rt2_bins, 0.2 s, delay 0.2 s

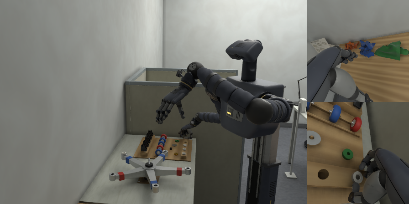R -53 -736 780, 0 0 -100, 54 -84 0, 19, tips 17 23 107, 17 71 108, 6 43 74, -10 40 66, -21 39 60. L 546 95 1280, 0 0 -100, -100 0 0, 96, tips 15 12 123, 21 -106 124, 4 -106 125, -13 -107 122, -28 -104 102. Base. Camera 1134 1150 1672, -42 -87 -26, -90 43 0

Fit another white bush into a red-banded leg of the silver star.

0 128 128 128 128 128 128 215 129 131 128 129 125 128 128 128 128 128 128 128 128 128 128 128 128 128 128 128 128 0 128 128 128 128 128 128 128 128 128 128 128 128 128 128 128 128 128 128
